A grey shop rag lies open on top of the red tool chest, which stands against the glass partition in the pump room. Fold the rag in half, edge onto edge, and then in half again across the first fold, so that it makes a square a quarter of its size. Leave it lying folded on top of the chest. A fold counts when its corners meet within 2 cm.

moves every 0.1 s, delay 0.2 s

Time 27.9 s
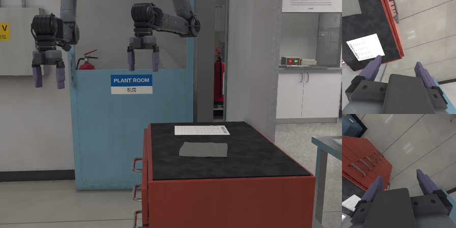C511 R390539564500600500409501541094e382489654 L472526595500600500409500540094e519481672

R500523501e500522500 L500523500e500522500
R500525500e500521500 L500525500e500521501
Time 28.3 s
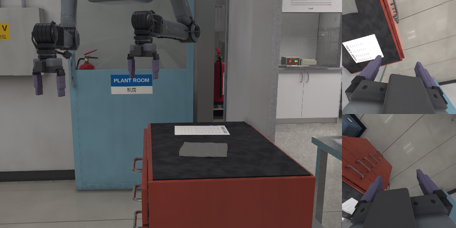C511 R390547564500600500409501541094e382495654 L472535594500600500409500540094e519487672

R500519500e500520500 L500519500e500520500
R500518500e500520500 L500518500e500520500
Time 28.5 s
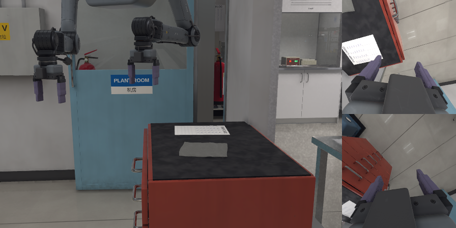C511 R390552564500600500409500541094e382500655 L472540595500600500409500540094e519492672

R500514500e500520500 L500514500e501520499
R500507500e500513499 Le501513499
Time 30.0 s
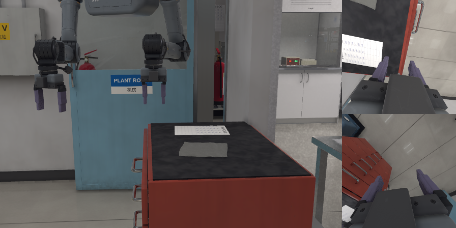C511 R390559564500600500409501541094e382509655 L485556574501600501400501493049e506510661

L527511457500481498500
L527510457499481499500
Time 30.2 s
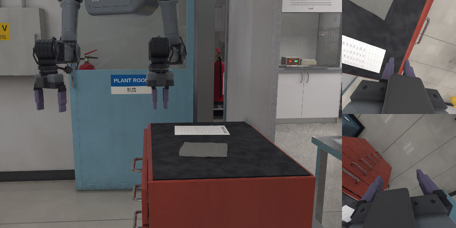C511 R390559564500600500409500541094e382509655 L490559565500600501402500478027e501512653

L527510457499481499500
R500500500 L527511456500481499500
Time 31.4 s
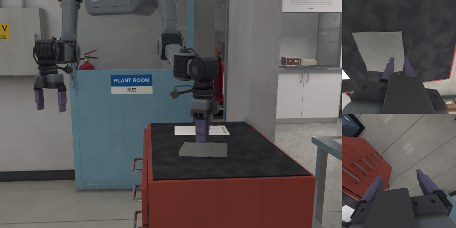C511 R390559564500600500409501541094e382509655 L525573509500600503470503405027e499502590

L501501500
hold
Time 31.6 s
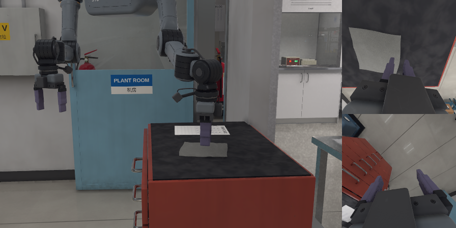C511 R390559564500600500409501541094e382509655 L526574507500600503484503401027e498500587

hold
L497510503500498500500
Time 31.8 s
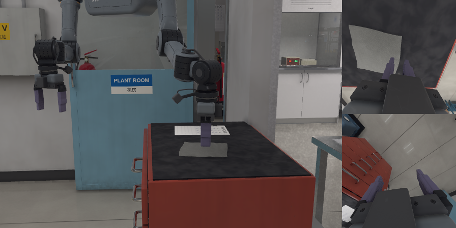C511 R390559564500600500409501541094e382509655 L526575507500600502487502401027e498500587

L494520506501497500500
L495521505500498500500
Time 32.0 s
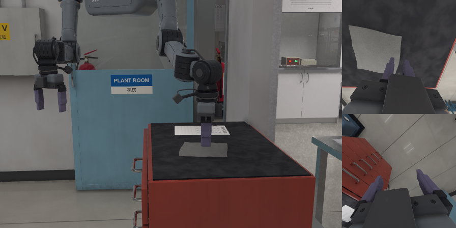C511 R390559564500600500409501541094e382509654 L526575507500600502487502401027e498500587

L498516501
L500512500500500500500
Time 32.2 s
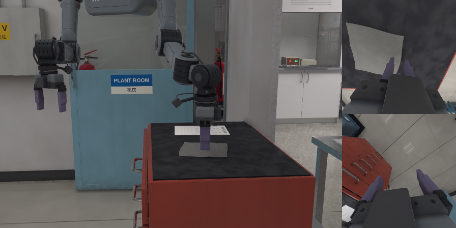C511 R390559564500600500409501541094e382509654 L525579509500600503489503401027e497500587

L500509499
L500505499
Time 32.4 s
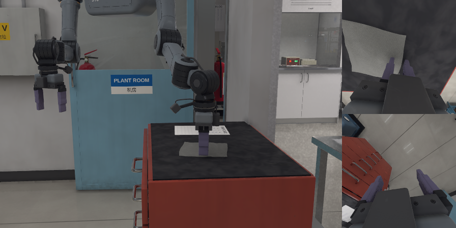C511 R390559564500600500409501541094e382509654 L525583509500600502490502401027e496500586

hold
hold
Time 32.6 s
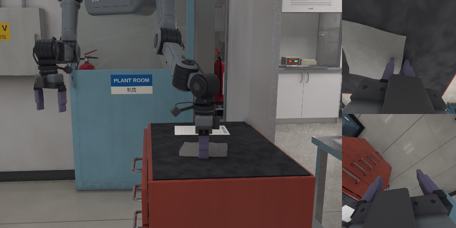C511 R390559564500600500409501541094e382509654 L525585509500600503490503401026e496499585

L500502501500500500473
hold
hold
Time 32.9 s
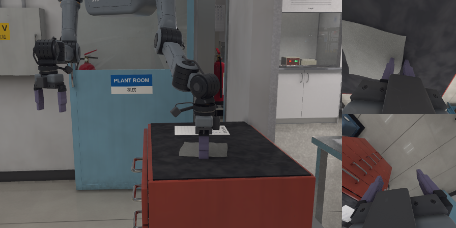C511 R390559564500600500409501541094e382509654 L525585509500600503490503401027e496499585

hold
hold
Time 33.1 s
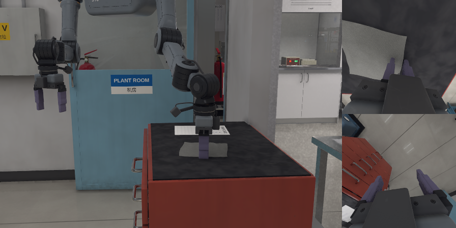C511 R390559564500600500409501541094e382509654 L525585509500600503490503401017e496499585

hold
Le502503504
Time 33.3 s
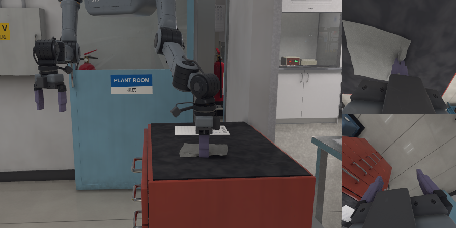C511 R390559564500600500409501541094e382509654 L525585509500600503490503401001e497499585

Le506506509
Le509507511
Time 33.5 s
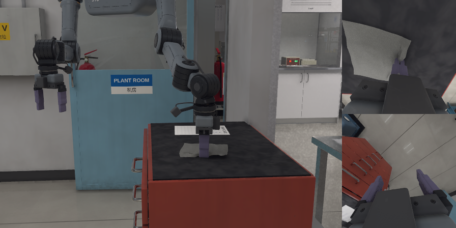C511 R390559564500600500409501541094e382509654 L525585508500600503490503401001e497499585

Le510506511
Le510505509
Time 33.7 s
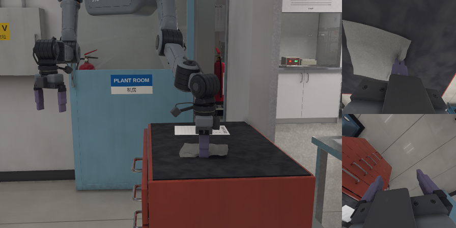C511 R390559564500600500409501541094e382509654 L525585508500600503490503401001e498500586

Le510503507
Le511502506
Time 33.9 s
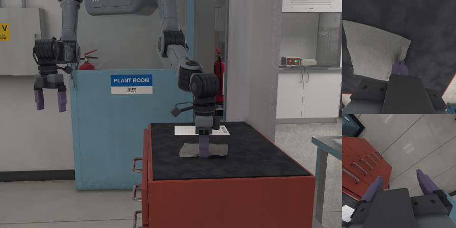C511 R390559564500600500409501541094e382509654 L525585508500600503490503401001e500501589

Le512501504
Le512499502
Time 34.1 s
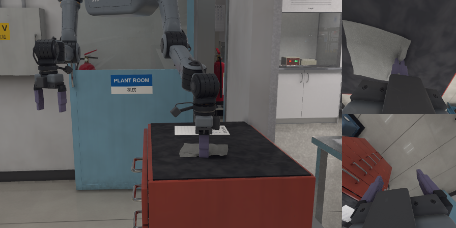C511 R390559564500600500409501541094e382509654 L525585508500600503490503401001e502502590

Le512498500
Le513496498
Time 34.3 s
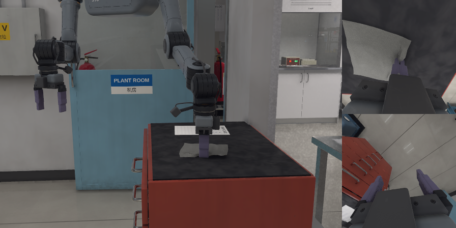C511 R390559564500600500409501541094e382509654 L525585508500600503490503401001e505502591

L499500502499500501500e511498500
L499495502497500501500
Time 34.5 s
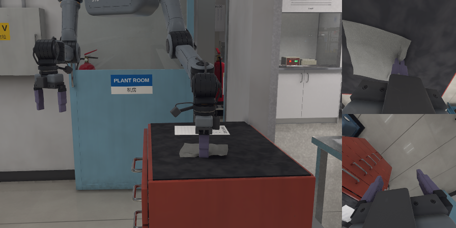C511 R390559564500600500409501541094e382509654 L525585508500600503490503401001e507501591

L500488503494500501500
L500482505489500501500
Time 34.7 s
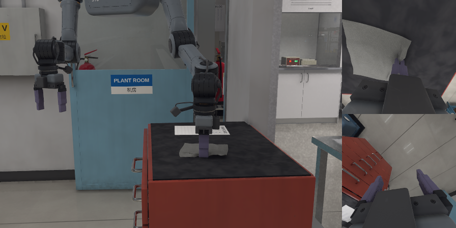C511 R390559564500600500409501541094e382509654 L525584509500600501490501401001e510501591

L501479508485500501500
L502480511484500502500
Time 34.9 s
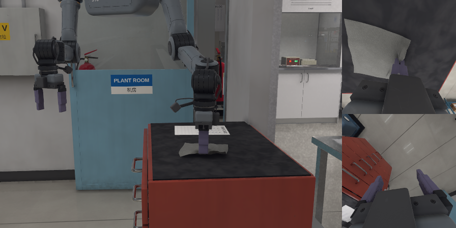C511 R390559564500600500409501541094e382509654 L525581509499600495490495401001e509503595

L502482513484500502500
L502484514484500502500
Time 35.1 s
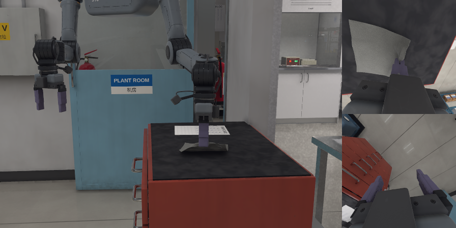C511 R390559564500600500409501541094e382509654 L525576512498599483490483402001e507508604

L502486517484500502500e487510539
L503488519484500502500e490507540
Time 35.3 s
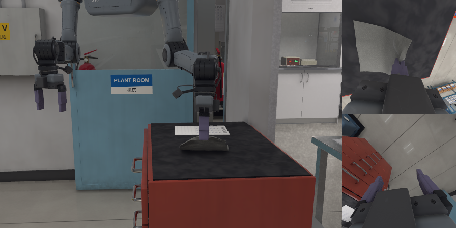C511 R390559564500600500409501541094e382509654 L525572515497596472490471405001e504511613

L503491521484500502500e492505541
L502495522484500502500
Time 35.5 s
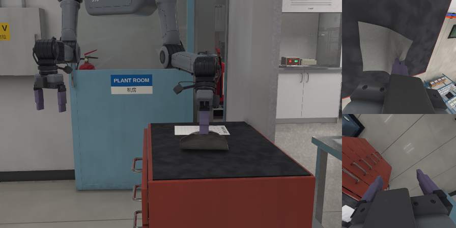C511 R390559564500600500409501541094e382509654 L526569519496592460491460409001e501513621

L502497522485500501500
L502499518490500501500
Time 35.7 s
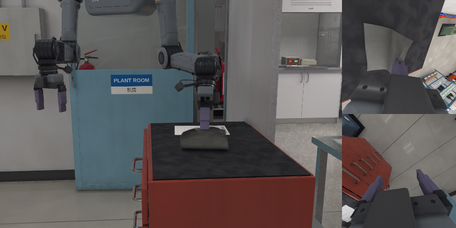C511 R390559564500600500409501541094e382509654 L526567523495586449491449414001e499514630

L502501512495500501500
L501500505
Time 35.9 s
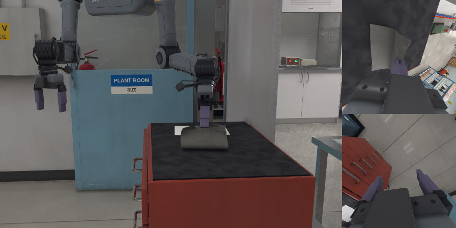C511 R390559564500600500409501541094e382510654 L527567528494581441492441420001e496515639

hold
hold
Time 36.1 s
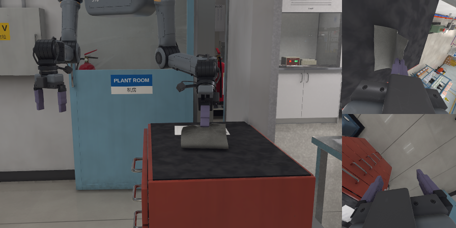C511 R390559564500600500409501541094e382510654 L527567530494579439492438422001e495515642

L502504503499500500500
L503507506
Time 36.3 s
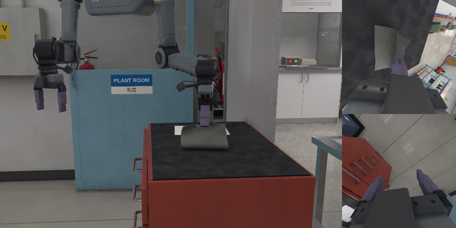C511 R390559564500600500409501541094e382510654 L527567531493579439492439422001e495514642

L504513508498500500500
L504518507498500500500
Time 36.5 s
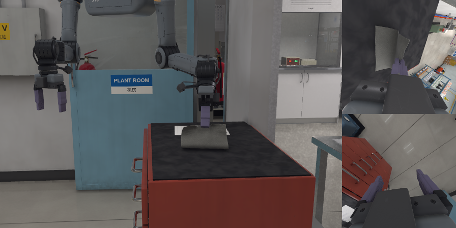C511 R390559564500600500409501541094e382510654 L528568531493578438492438422001e495514643

L503520506498500500500
L502520504
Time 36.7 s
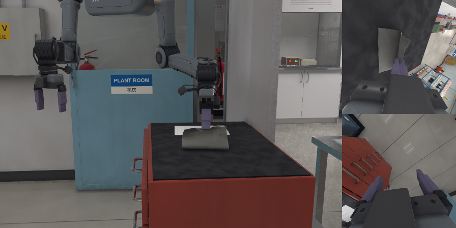C511 R390559564500600500409501541094e382510654 L528571533493578437492437423001e495514645

L501517503
L501512501
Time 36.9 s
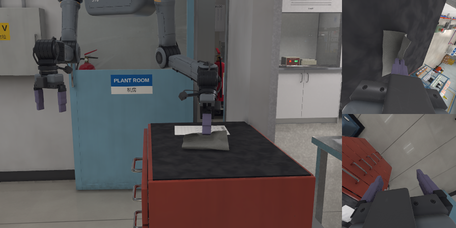C511 R390559564500600500409501541094e382510654 L529576534493577436492436424001e495514645

L500507500
L500502500
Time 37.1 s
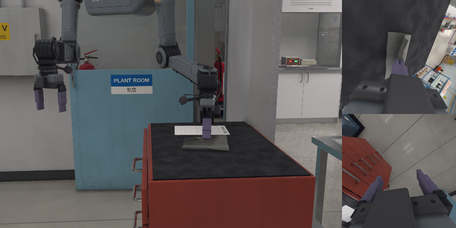C511 R390559564500600500409501541094e382510654 L529579535493577436492436424001e495514646

hold
hold
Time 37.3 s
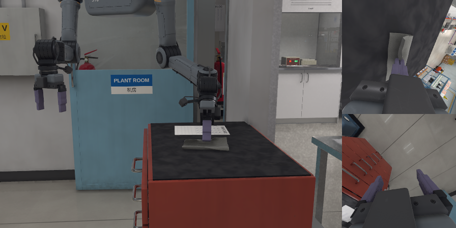C511 R390559564500600500409501541094e382510654 L529581535493577436492436424001e496514645

L500500500500500500528
hold
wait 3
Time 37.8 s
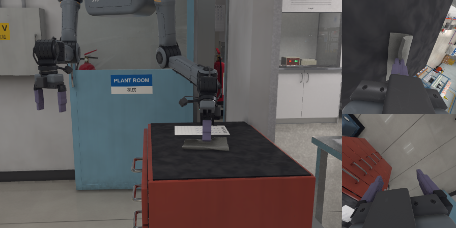C511 R390559564500600500409501541094e382510654 L529581535493577436492436423001e496514645

hold
L500499501
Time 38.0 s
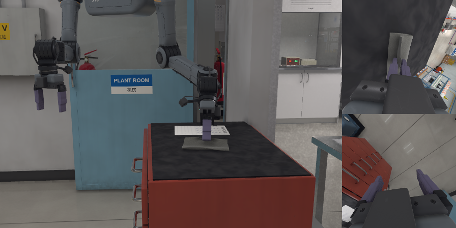C511 R390559564500600500409501541094e382510654 L529581535493577436492436424019e496514645

L500492505500501500500
L501485508501504499500
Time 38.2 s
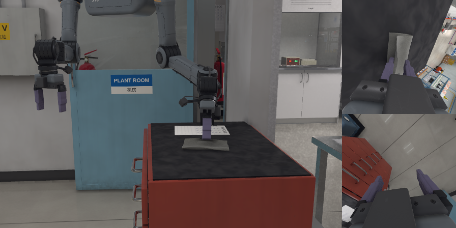C511 R390559564500600500409501541094e382510654 L529580535493577436492436424029e496514645

L501486506504514494500
L501489501508524490500
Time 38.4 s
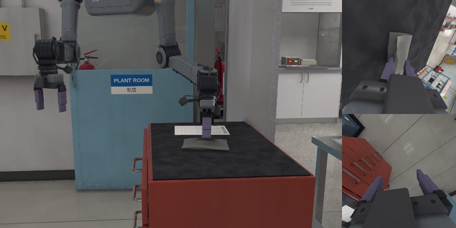C511 R390559564500600500409501541094e382510654 L529579536493577436491436424029e496514646

L501492499510529489500
L500494498510530488500
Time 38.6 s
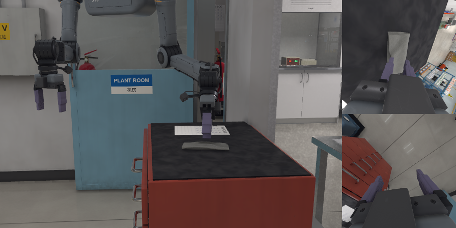C511 R390559564500600500409500541094e382510654 L529576537490579439482439423029e499514647

L499496497510530488500
L499497495510530489500
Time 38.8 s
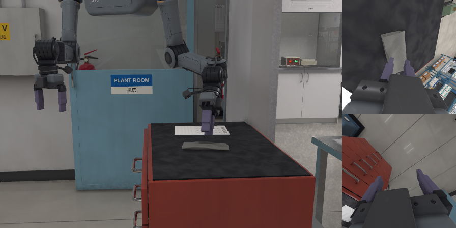C511 R390559564500600500409501541094e382510654 L529574537485584448460447425029e507513643

L499498494510530489500
L499498494510530489500
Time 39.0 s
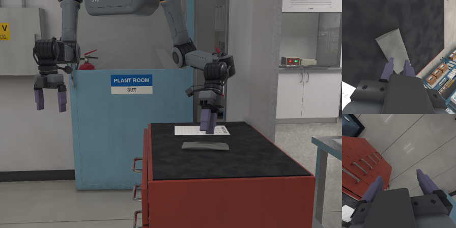C511 R390559564500600500409501541094e382510654 L529573537483589458439457433029e516512637

L499500495510530489500
L500501495509529488500
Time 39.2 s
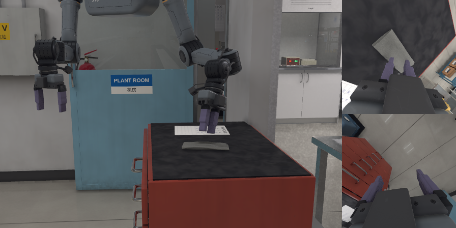C511 R390559564500600500409501541094e382510655 L529572535482593469422468447029e522509630

L499503495509529488500
L499504496510528489500
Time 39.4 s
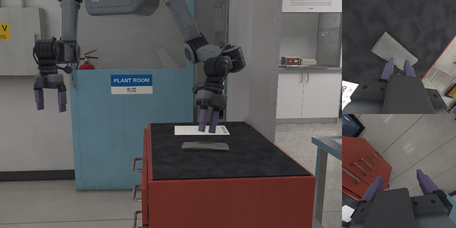C511 R390559564500600500409501541094e382510655 L529572534485597480409478464029e528506621

L500503497508523491500
L501502498505516493500
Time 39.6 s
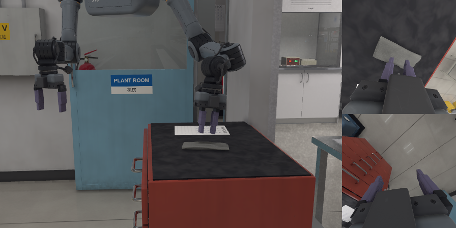C511 R390559564500600500409501541094e382510655 L529573533491599490402489485029e531503614

L500502500503508497500
L500501500501503499500
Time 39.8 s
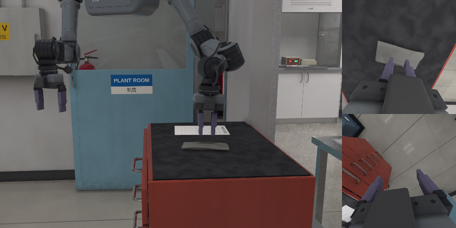C511 R390559564500600500409501541094e382510655 L529574532497600497400497503029e532500608

hold
hold
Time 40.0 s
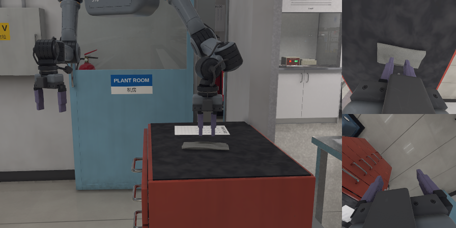C511 R390559564500600500409500541094e382510654 L529574532500600500400500510029e532500605

L497510501500499500470
L496520501
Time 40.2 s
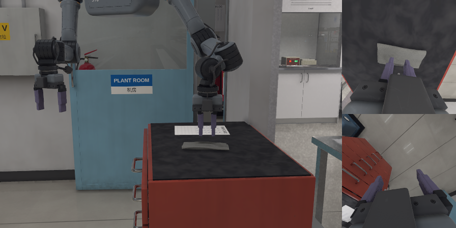C511 R390559564500600500409501541094e382510654 L529574532500600500401500511029e532499605

L497521502
L499517501
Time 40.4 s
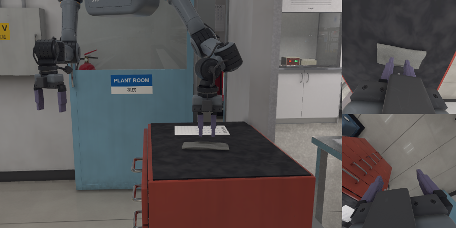C511 R390559564500600500409501541094e382510654 L529576532500600500401500510029e532500606

L500513500
L500509500500499500540
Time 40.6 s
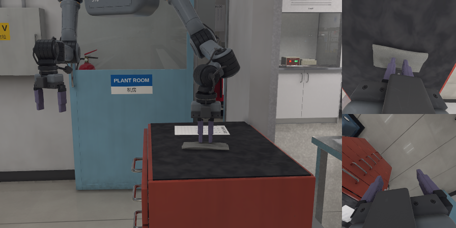C511 R390559564500600500409500541094e382510654 L528581532500600500400500510014e532500607

L500504500500499500540
L500501500500500500540
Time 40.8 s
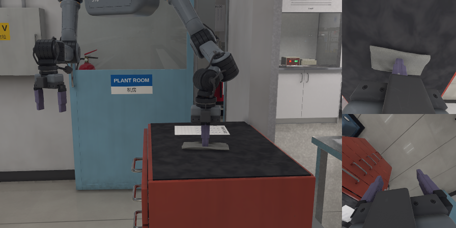C511 R390559564500600500409501541094e382510654 L528584532500600500400500510000e532500607

L500501500500500500540
L500501500500500500540
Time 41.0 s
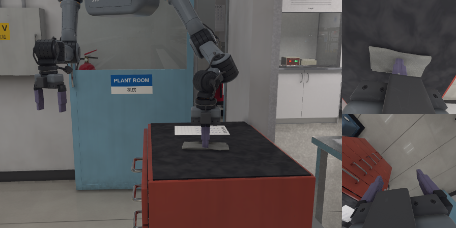C511 R390559564500600500409501541094e382510654 L528585532500600500400500509000e531500607

L499501501500500500540
L499501501500500500540
